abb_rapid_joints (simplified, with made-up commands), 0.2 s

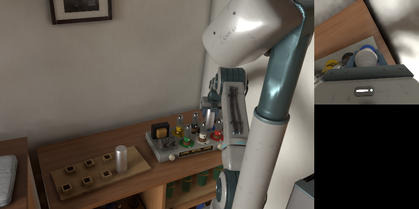R joints 33 59 -3 65 9 34 -13, 672 -412 114, 32 -17 -93, -46 -89 0, 51. Torso joints 496. Base. Camera -322 501 921, 74 -44 -50, -50 -87 3
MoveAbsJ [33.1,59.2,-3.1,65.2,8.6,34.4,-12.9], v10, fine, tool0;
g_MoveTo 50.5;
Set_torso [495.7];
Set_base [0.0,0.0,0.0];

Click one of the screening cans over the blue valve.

MoveAbsJ [33.1,60.1,-3.0,65.0,8.7,33.7,-12.9], v20, fine, tool0;
g_MoveTo 40.4;
Set_base [-0.1,0.0,0.0];
